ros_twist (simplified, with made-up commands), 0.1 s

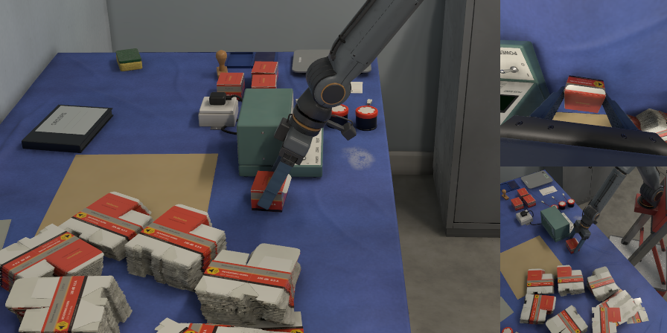R 524 446 28, 34 28 -90, -63 78 0, 87. Camera -613 1407 896, 68 -55 -48, -64 -77 -4

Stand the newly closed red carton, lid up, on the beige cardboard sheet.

twist: {linear: {x: -0.010, y: 0.001, z: -0.006}, angular: {x: 0.00, y: 0.00, z: 0.00}}
gripper: {position: 0.084}
